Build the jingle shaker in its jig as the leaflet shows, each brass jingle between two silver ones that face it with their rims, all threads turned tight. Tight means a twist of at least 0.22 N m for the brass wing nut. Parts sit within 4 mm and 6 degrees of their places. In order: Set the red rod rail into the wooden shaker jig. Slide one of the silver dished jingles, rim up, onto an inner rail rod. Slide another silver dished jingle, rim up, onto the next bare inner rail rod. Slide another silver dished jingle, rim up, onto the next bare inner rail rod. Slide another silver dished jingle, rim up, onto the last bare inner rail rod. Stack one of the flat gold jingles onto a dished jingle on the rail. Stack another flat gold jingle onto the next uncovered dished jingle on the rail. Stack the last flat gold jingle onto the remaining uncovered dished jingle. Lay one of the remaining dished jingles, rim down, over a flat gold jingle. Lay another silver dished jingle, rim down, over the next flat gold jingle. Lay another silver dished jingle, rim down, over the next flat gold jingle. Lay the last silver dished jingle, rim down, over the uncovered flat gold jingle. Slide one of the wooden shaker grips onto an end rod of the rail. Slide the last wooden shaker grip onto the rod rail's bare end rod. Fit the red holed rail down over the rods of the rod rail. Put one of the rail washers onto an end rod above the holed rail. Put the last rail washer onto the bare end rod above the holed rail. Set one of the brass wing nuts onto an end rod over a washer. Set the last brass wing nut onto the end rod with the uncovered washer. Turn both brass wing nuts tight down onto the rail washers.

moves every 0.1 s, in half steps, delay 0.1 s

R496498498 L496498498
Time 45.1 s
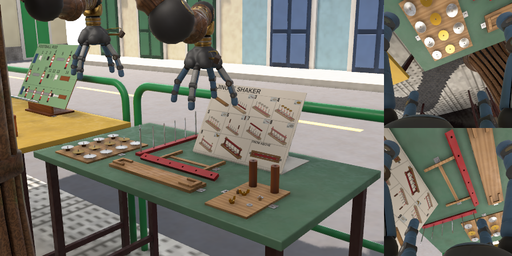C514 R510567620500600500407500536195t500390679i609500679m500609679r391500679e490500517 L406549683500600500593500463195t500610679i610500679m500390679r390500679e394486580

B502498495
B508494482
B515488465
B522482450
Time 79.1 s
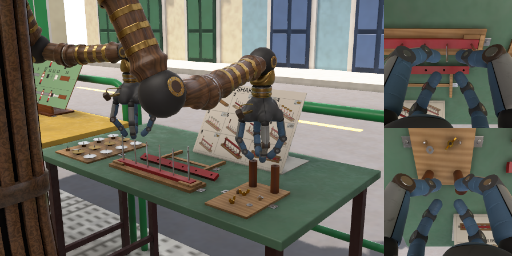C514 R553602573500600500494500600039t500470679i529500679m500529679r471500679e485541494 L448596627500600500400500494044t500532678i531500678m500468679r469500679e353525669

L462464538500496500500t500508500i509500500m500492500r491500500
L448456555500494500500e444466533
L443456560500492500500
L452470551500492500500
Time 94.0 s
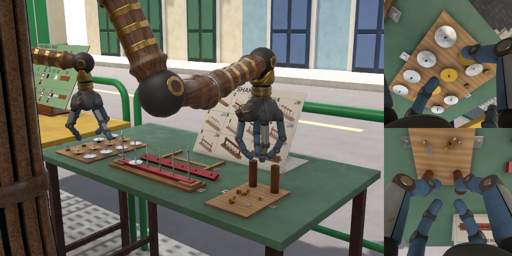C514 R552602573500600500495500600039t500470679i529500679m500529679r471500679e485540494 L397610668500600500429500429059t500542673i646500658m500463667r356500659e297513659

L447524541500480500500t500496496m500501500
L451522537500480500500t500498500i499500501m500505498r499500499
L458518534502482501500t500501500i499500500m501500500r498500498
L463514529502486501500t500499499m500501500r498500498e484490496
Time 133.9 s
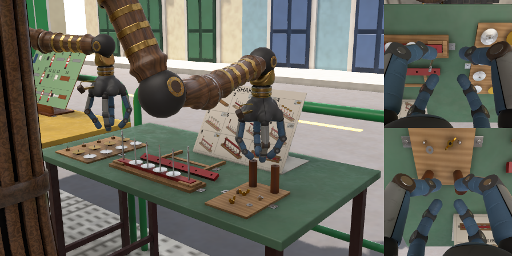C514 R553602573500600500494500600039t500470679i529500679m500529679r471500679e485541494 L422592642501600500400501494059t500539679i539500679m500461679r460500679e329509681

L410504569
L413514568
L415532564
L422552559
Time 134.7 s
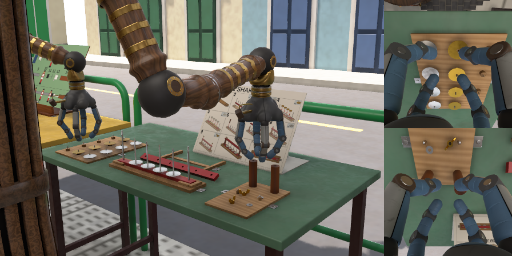C514 R552602573500600500495500600039t500470679i529500679m500529679r471500679e485541494 L388611668500600500400500494059t500539679i539500679m500461679r460500679e297492678

L480562514
L494546503
L498534499
L499522497
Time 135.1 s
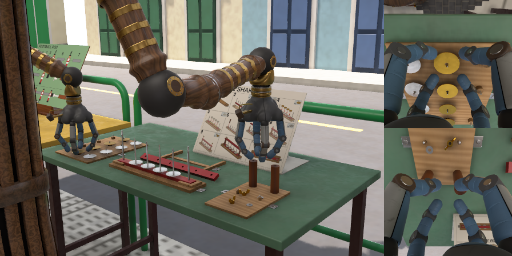C514 R552602573500600500494500600039t500470679i529500679m500529679r471500679e485541494 L384624671500600500400500494059t500539679i539500679m500461679r460500679e297496676

hold
hold
Lt500498500i498500500m500503500r502500500
Lt500495500i496500500m500505500r504500500
hold
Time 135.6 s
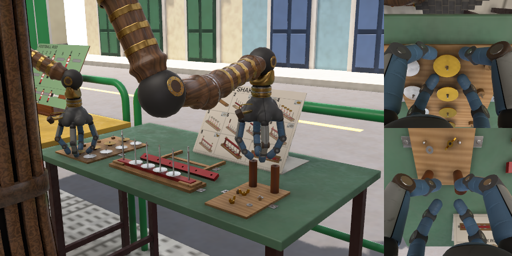C514 R552602573500600500494500600039t500470679i529500679m500529679r471500679e485541494 L385625671500600500400500494059t500539679i539500679m500461679r461500679e298498675

Lt500495500i496500500m500505500r504500500
Lt500496500i496500500m500504500r504500500
Lt500499500i499500500m500502500r501500500
Lt500496499i494500498m500506498r506500498
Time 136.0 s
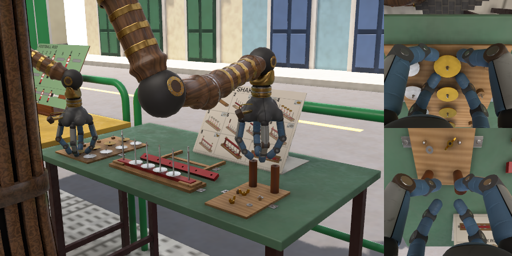C514 R552602573500600500494500600039t500470679i529500679m500529679r471500679e485541494 L385625671500600500400500494048t500534679i534500679m500466679r466500679e298498675

Lt500496498
L499500497
L501488498
L502472497
L507452492
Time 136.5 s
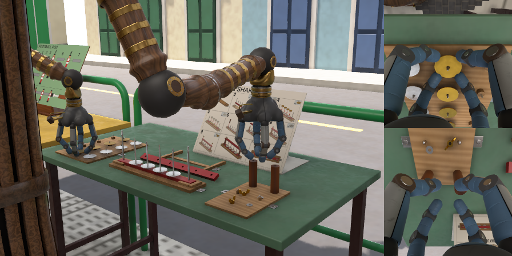C514 R552602573500600500494500600039t500470679i529500679m500529679r471500679e485541494 L385625671500600500400500494045t500533678i532500678m500468678r468500678e297497675

L519440483
L541434468
L563434453
L575436446
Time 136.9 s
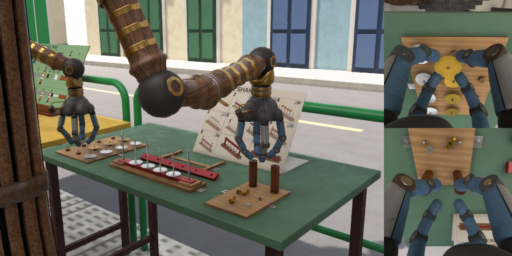C514 R552602573500600500495500600039t500470679i529500679m500529679r471500679e485541494 L389613667501600500400501494045t500533678i532500678m500468678r468500678e297494677

L577438442
L578440441
L578444441
L581454438
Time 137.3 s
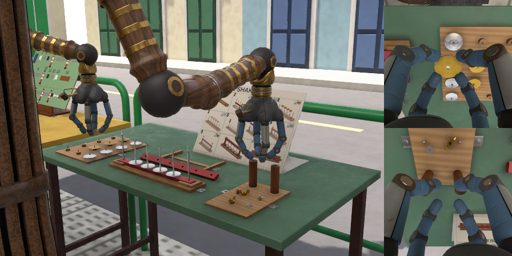C514 R553602573500600500495500600039t500470679i529500679m500529679r471500679e485541494 L406599656500600500400500494045t500533678i532500678m500468678r468500678e309499681

L584464437
L588476435
L589486433
L589494433
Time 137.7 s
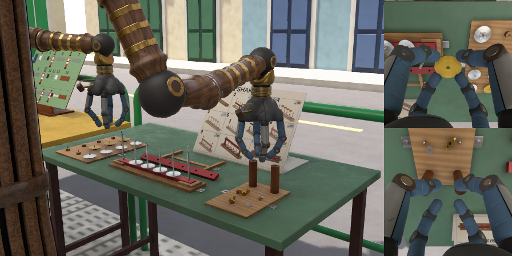C514 R552602573500600500494500600039t500470679i529500679m500529679r471500679e485541494 L425591643500600500400500494045t500533678i532500678m500468678r468500678e329509681

L585500436
L573512445
L557524457e567524476
L531532474
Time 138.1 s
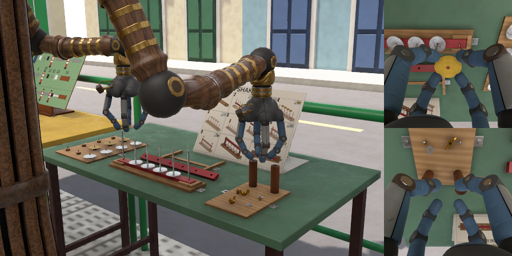C514 R553602573500600500494500600039t500470679i529500679m500529679r471500679e485541494 L444592629499600500400499494045t500533678i532500678m500468678r468500678e351519676

L509530492
L497518501
hold
hold
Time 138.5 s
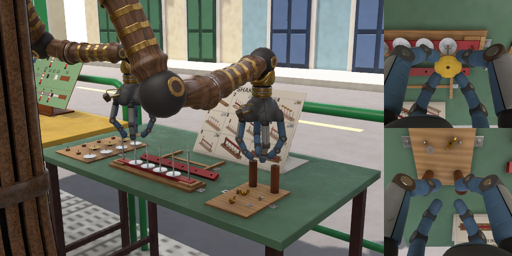C514 R553602573500600500494500600039t500470679i529500679m500529679r471500679e485540494 L448597626499600500400499494045t500533678i532500678m500468678r468500678e356521673

hold
L500508500
L500518500
L498524499
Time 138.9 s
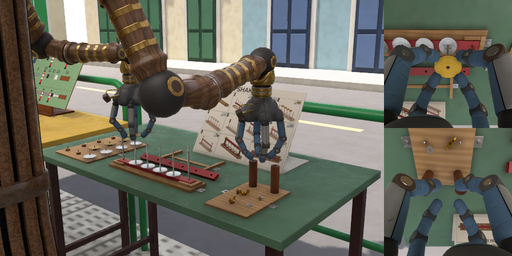C514 R553602573500600500495500600039t500470679i529500679m500529679r471500679e485540494 L448598626500600500400500494045t500533678i532500678m500468678r468500678e356521673

L497530501
L498548499
L496566500
L497570498
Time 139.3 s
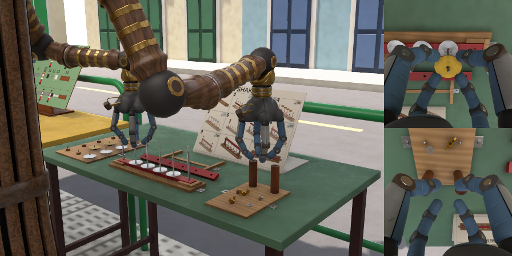C514 R553602573500600500494500600039t500470679i529500679m500529679r471500679e485540494 L449606626500600500400500494045t500533678i532500678m500468678r468500678e356523671

L498566499
L498550499
L497534501
L496516500t500497499m501505498
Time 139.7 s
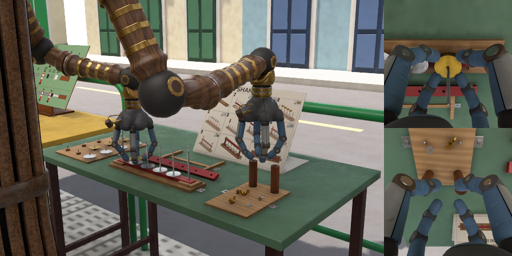C514 R553602573500600500495500600039t500470679i529500679m500529679r471500679e485540494 L449620626500600500400500494045t500533678i532500678m500468678r468500678e356526667

hold
hold
hold
hold
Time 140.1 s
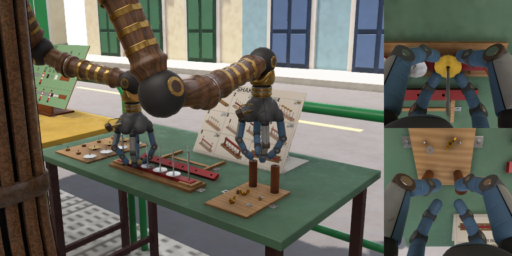C514 R553602573500600500494500600039t500470679i529500679m500529679r471500679e485540494 L448622626500600500400500494045t500533678i532500678m500468678r468500678e356526667

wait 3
L498500499t500499499i498500499m500502499r502500499
Lt500499500i499500500m500501500r501500500
Lt500501500i501500500m500499500r499500500
Lt500502500i502500500m500498500r498500500
Lt500503500i503500500m500497500r497500500
Lt500503500i503500500m500497500r497500500
Lt500504500i504500500m500495500r496500500
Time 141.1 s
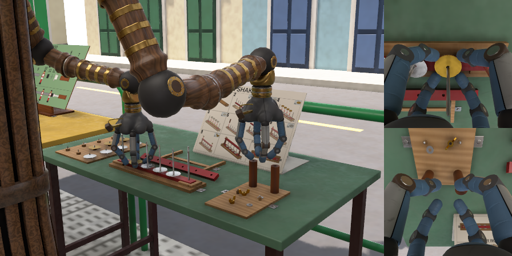C514 R553602573500600500494500600039t500470679i529500679m500529679r471500679e485540494 L448623626500600500400500494050t500536678i535500678m500466678r465500678e356527667

Li504500500r496500500
Lm500497500
Lr498500501
Lt500501501
L497500501m500499500
L497494501
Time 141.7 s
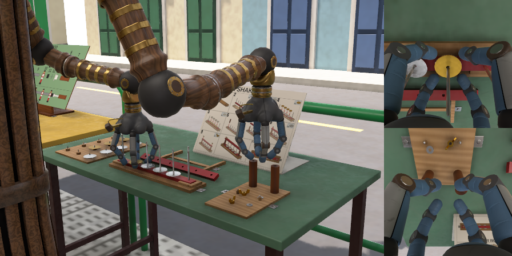C514 R553602573500600500494500600039t500470679i529500679m500529679r471500679e485540494 L448623626500600500400500494059t500540679i539500678m500461678r460500679e356527667

L498480499
L496460502
L492442507
L484426516
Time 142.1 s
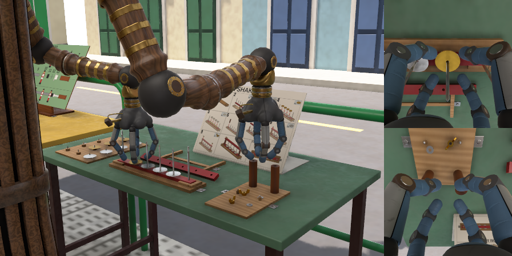C514 R553602573500600500494500600039t500470679i529500679m500529679r471500679e485540494 L448616626500600500400500494060t500540679i539500678m500460678r460500679e355526668

L474412529e477464540
L463412541
L453420554
L447440560
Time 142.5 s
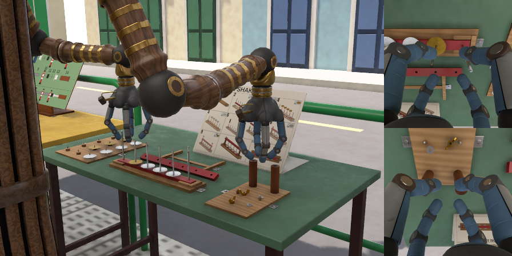C514 R553602573500600500494500600039t500470679i529500679m500529679r471500679e485540494 L442598633501600500400501494060t500540679i539500678m500460678r460500679e349519676

L446464562
L453484554
L464494539
L464504539
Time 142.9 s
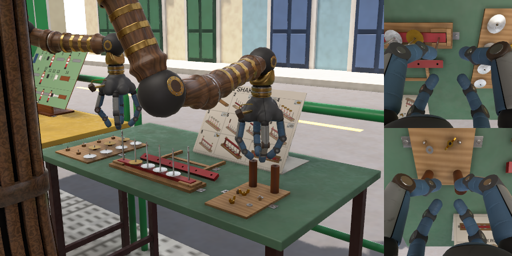C514 R552602573500600500494500600039t500470679i529500679m500529679r471500679e485540494 L432591645501600500400501494060t500540679i539500678m500460678r460500679e336510682

L452510556
L441520568
L435532573
L435544573
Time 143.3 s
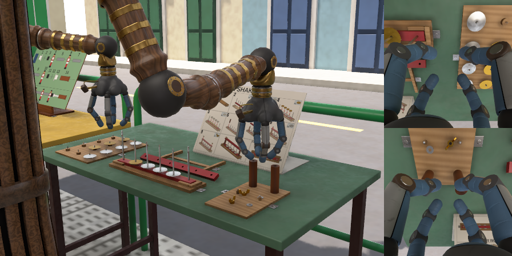C514 R553602573500600500494500600039t500470679i529500679m500529679r471500679e485540494 L421595658500600500400500494060t500540679i539500678m500460678r460500679e324504683

L438550573
L440554569
L442556566
L444558565
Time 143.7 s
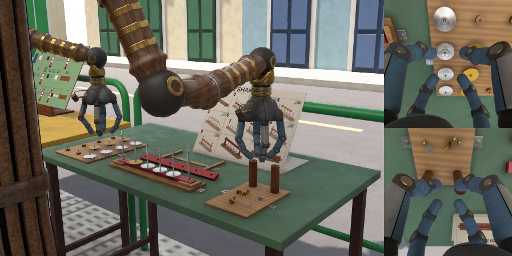C514 R552602573500600500494500600039t500470679i529500679m500529679r471500679e485540494 L408607674500600500400500494060t500540679i539500678m500460678r460500679e311499682

L447562560
L462558543
L479548520
L493538505
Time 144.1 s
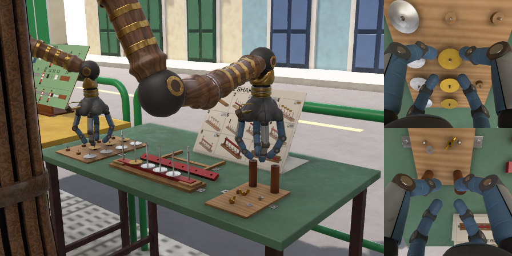C514 R552602573500600500495500600039t500470679i529500679m500529679r471500679e485540494 L398620685500600500400500494060t500540679i539500678m500460678r460500679e306499679

L498530499e516512500
L500520496
L501508498
hold
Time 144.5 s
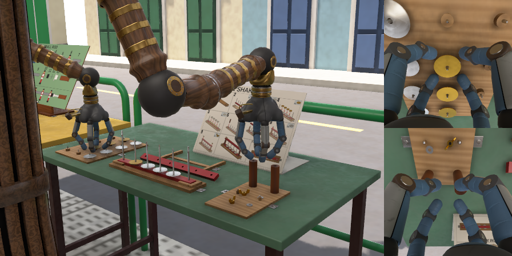C514 R552602573500600500494500600039t500470679i529500679m500529679r471500679e485540494 L397625685500600500400500494060t500540679i539500678m500460678r461500679e308501679

hold
Lt500494500i496500501m500504501r505500500
hold
Lt500494500i495500500m500505500r505500500
Lt500496500i495499500m500506500r505500500
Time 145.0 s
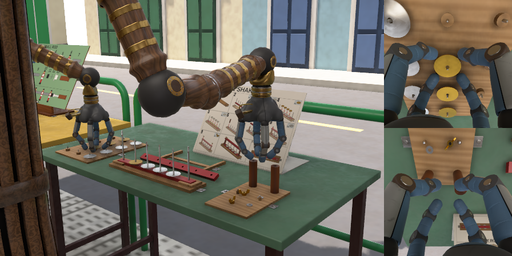C514 R552602573500600500494500600039t500470679i529500679m500529679r471500679e485540494 L398625685500600500400500494053t500535679i537501679m500462679r464500679e308501679

Lt500497498i495499498m500505498r504500498
Lt500495498i493500498m500506498r507500498
L499496497m500506498
L499482497m500505498
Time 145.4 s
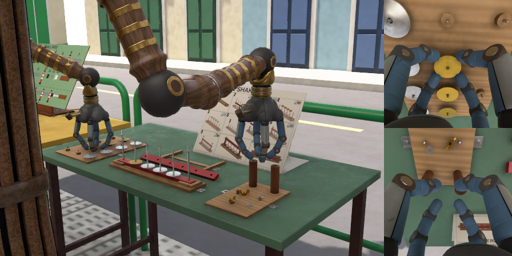C514 R552602573500600500494500600039t500470679i529500679m500529679r471500679e485540494 L398626685500600500400500494045t500532678i533500678m500467678r468500678e308502679

L503466495i495500498
L506452490
L519444474
L538440453
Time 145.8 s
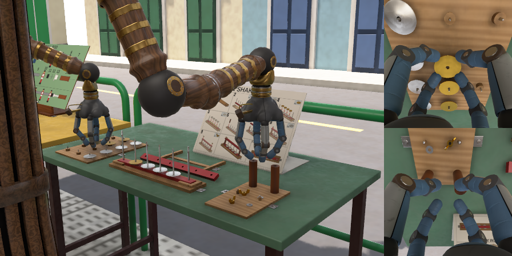C514 R552602573500600500495500600039t500470679i529500679m500529679r471500679e485540494 L398619685500600500400500494045t500532678i532500678m500467678r468500679e307499680

L555444437
L560448431
L561448429
L559448428
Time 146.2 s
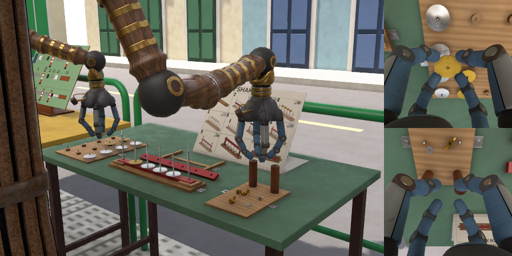C514 R552602573500600500495500600039t500470679i529500679m500529679r471500679e485540494 L409607673500600500400500494045t500532678i532500678m500467678r468500679e312500681

L559450428
L559454428
L562460427e574526503
L564468424e581528500
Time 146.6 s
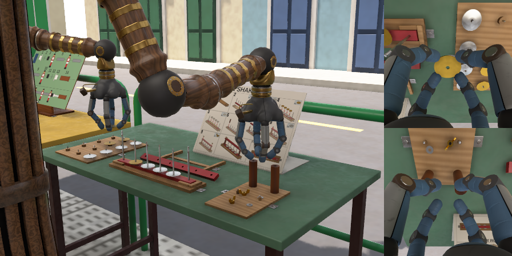C514 R553602573500600500494500600039t500470679i529500679m500529679r471500679e485540494 L423596657500600500400500494045t500532678i532500678m500467678r468500679e323505683

L565478422
L566484420
L566490420
L566496420
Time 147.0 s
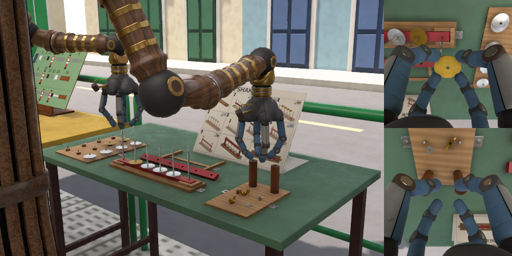C514 R553602573500600500494500600039t500470679i529500679m500529679r471500679e485540494 L437591641500600500400500494045t500532678i532500678m500467678r468500679e342512681

L566500420
L566500420
L559508428
L546520443e562518468
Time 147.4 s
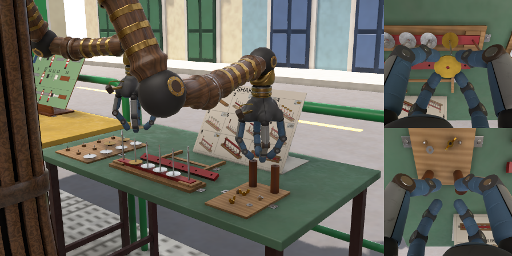C514 R553602573500600500494500600039t500470679i529500679m500529679r471500679e485540494 L453590624499600500400499494045t500532678i532500678m500467678r468500679e362521673

L530528464
L511530485
L498522499
L496510502
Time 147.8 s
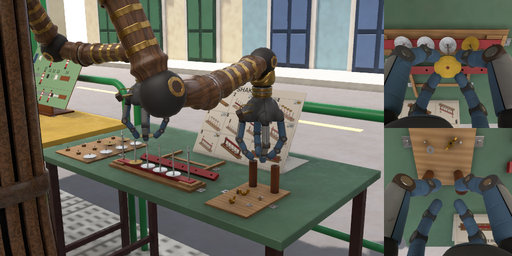C514 R553602573500600500494500600039t500470679i529500679m500529679r471500679e485540494 L460596615499600500400499494045t500532678i532500678m500467678r468500679e371524668

hold
hold
hold
L496508500
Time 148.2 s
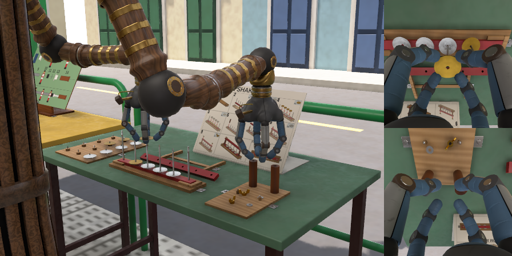C514 R553602573500600500494500600039t500470679i529500679m500529679r471500679e485540494 L460598615500600500400500494045t500532678i532500678m500467678r468500679e370524667

L496518500
L496524500m500504499r506500497
L496528500
L497546501
